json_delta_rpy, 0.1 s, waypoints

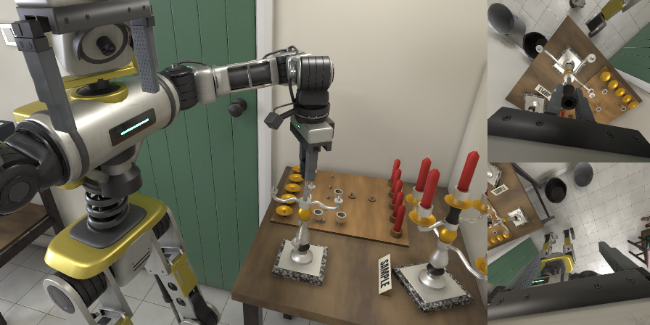R 286 -187 533, 0 0 -100, 0 -100 0, 110. L 394 184 264, 0 0 -100, -62 78 0, 22. Base. Camera 571 -433 648, -41 77 -50, 89 45 -3

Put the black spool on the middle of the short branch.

{"right": {"position": {"x": 0.0, "y": -0.3, "z": -0.3}}, "left": {"position": {"x": -1.1, "y": 0.1, "z": -9.6}, "grip": 0.16}, "base": {"forward": -0.4, "left": 0.0, "turn_left": 0.0}}
